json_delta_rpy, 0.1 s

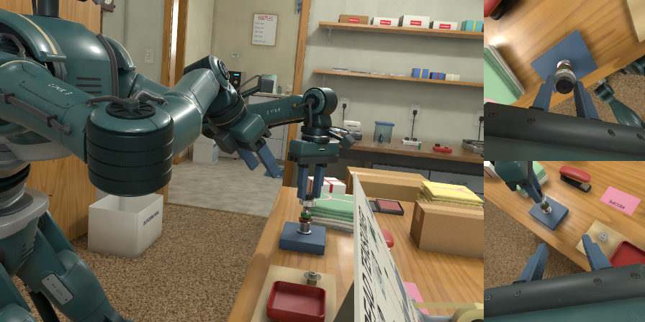R 453 -42 209, 53 40 -75, 59 -80 0, 56. L 574 123 122, 0 0 -100, -85 -53 0, 33. Base. Camera 409 -873 380, 1 98 -19, 100 1 9

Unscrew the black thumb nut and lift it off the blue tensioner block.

{"left": {"rotation": {"roll": 0.0, "pitch": 0.0, "yaw": -5.6}}}
